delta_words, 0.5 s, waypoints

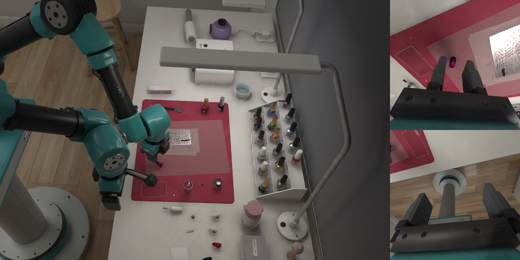R -156 889 460, 0 100 0, -6 0 -100, 94. L -73 1071 689, 0 100 -1, 51 1 86, 32. Camera 1136, 5 80 60, 100 -6 0

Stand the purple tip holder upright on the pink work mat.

L right 14 down 24 near 10 tipaway 0
